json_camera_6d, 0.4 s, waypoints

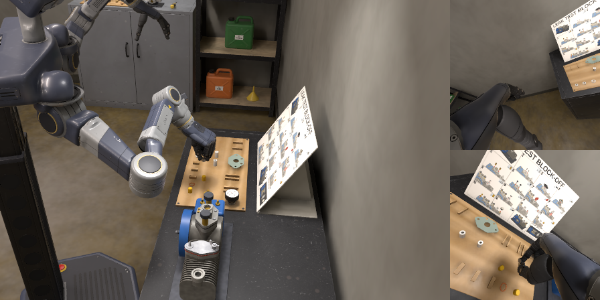R -69 24 1386, -3 84 55, 99 11 -10, 1, tips 15 35 124, 16 58 125, 7 45 63, -10 42 57, -22 42 51. L -281 -437 1618, -4 84 54, -95 14 -29, 96, tips 15 12 123, 21 -106 124, 4 -106 125, -13 -107 122, -28 -104 102. Base. Camera 887, 4 -84 -55
{"right": {"position": [-0.069, 0.024, 1.386], "rotation": [0.145, -0.538, 0.831, 0.989, 0.107, -0.103], "gripper": 0.001, "thumb": [0.015, 0.035, 0.124], "index": [0.016, 0.058, 0.125], "middle": [0.007, 0.045, 0.063], "ring": [-0.010, 0.042, 0.057], "little": [-0.022, 0.042, 0.051]}, "left": {"position": [-0.281, -0.437, 1.618], "rotation": [0.321, 0.528, -0.786, -0.946, 0.140, -0.292], "gripper": 0.096, "thumb": [0.015, 0.012, 0.123], "index": [0.021, -0.106, 0.124], "middle": [0.004, -0.106, 0.125], "ring": [-0.013, -0.107, 0.122], "little": [-0.028, -0.104, 0.102]}, "base": [0.000, 0.000, 0.000]}

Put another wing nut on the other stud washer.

{"right": {"position": [-0.071, 0.033, 1.288], "rotation": [0.234, -0.526, 0.818, 0.971, 0.161, -0.174], "gripper": 0.000, "thumb": [0.016, 0.044, 0.122], "index": [0.017, 0.050, 0.123], "middle": [0.007, 0.045, 0.062], "ring": [-0.011, 0.042, 0.057], "little": [-0.022, 0.042, 0.051]}, "left": {"position": [-0.281, -0.437, 1.618], "rotation": [0.321, 0.530, -0.785, -0.946, 0.140, -0.292], "gripper": 0.096, "thumb": [0.015, 0.012, 0.123], "index": [0.021, -0.106, 0.124], "middle": [0.004, -0.106, 0.125], "ring": [-0.013, -0.107, 0.122], "little": [-0.028, -0.104, 0.102]}, "base": [0.000, 0.000, 0.000]}
